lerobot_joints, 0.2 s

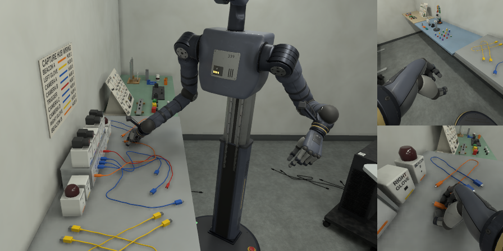R joints -32 12 14 98 -32 -79 155, 189 -526 -2, 35 -44 -83, -78 -62 0, 13, tips 17 27 106, 17 67 108, 6 44 74, -10 40 66, -21 39 60. L joints -46 13 52 137 70 -67 9, 265 371 240, 19 -49 -85, -93 -37 0, 17, tips 15 -24 124, 15 -69 125, 6 -43 74, -10 -40 66, -22 -39 59. Torso joints 908. Base. Camera 1280 556 776, -78 -49 -40, -55 84 5
{"right_j1.pos": -31.6, "right_j2.pos": 11.9, "right_j3.pos": 13.8, "right_j4.pos": 98.3, "right_j5.pos": -31.8, "right_j6.pos": -78.7, "right_j7.pos": 155.2, "right_grip.pos": 14, "right_thumb_x.pos": 17.2, "right_thumb_y.pos": 27.1, "right_thumb_z.pos": 106.4, "right_index_x.pos": 17.5, "right_index_y.pos": 66.7, "right_index_z.pos": 107.8, "right_middle_x.pos": 6.4, "right_middle_y.pos": 43.5, "right_middle_z.pos": 73.9, "right_ring_x.pos": -10.0, "right_ring_y.pos": 40.3, "right_ring_z.pos": 65.9, "right_little_x.pos": -20.8, "right_little_y.pos": 39.3, "right_little_z.pos": 59.8, "left_j1.pos": -45.6, "left_j2.pos": 12.7, "left_j3.pos": 51.7, "left_j4.pos": 137.0, "left_j5.pos": 70.3, "left_j6.pos": -67.5, "left_j7.pos": 8.6, "left_grip.pos": 18, "left_thumb_x.pos": 15.2, "left_thumb_y.pos": -24.4, "left_thumb_z.pos": 124.4, "left_index_x.pos": 14.8, "left_index_y.pos": -69.2, "left_index_z.pos": 125.4, "left_middle_x.pos": 6.2, "left_middle_y.pos": -43.5, "left_middle_z.pos": 73.9, "left_ring_x.pos": -9.6, "left_ring_y.pos": -40.4, "left_ring_z.pos": 65.6, "left_little_x.pos": -21.6, "left_little_y.pos": -38.7, "left_little_z.pos": 59.3, "t1.pos": 907.5, "forward.pos": 0.0, "left.pos": 0.0, "turn_left.pos": 0.0}

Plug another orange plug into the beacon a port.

{"right_j1.pos": -31.6, "right_j2.pos": 11.9, "right_j3.pos": 13.8, "right_j4.pos": 98.1, "right_j5.pos": -31.9, "right_j6.pos": -78.5, "right_j7.pos": 155.6, "right_grip.pos": 9, "right_thumb_x.pos": 17.1, "right_thumb_y.pos": 32.1, "right_thumb_z.pos": 106.4, "right_index_x.pos": 17.5, "right_index_y.pos": 61.7, "right_index_z.pos": 107.8, "right_middle_x.pos": 6.2, "right_middle_y.pos": 43.0, "right_middle_z.pos": 73.6, "right_ring_x.pos": -10.0, "right_ring_y.pos": 39.5, "right_ring_z.pos": 66.8, "right_little_x.pos": -20.9, "right_little_y.pos": 38.4, "right_little_z.pos": 59.8, "left_j1.pos": -45.6, "left_j2.pos": 12.7, "left_j3.pos": 51.7, "left_j4.pos": 137.1, "left_j5.pos": 70.3, "left_j6.pos": -67.5, "left_j7.pos": 8.7, "left_grip.pos": 17, "left_thumb_x.pos": 15.1, "left_thumb_y.pos": -24.5, "left_thumb_z.pos": 124.4, "left_index_x.pos": 14.6, "left_index_y.pos": -68.7, "left_index_z.pos": 125.3, "left_middle_x.pos": 5.8, "left_middle_y.pos": -43.3, "left_middle_z.pos": 73.7, "left_ring_x.pos": -9.7, "left_ring_y.pos": -39.7, "left_ring_z.pos": 65.1, "left_little_x.pos": -21.4, "left_little_y.pos": -38.7, "left_little_z.pos": 59.4, "t1.pos": 907.4, "forward.pos": 0.0, "left.pos": 0.0, "turn_left.pos": 0.0}
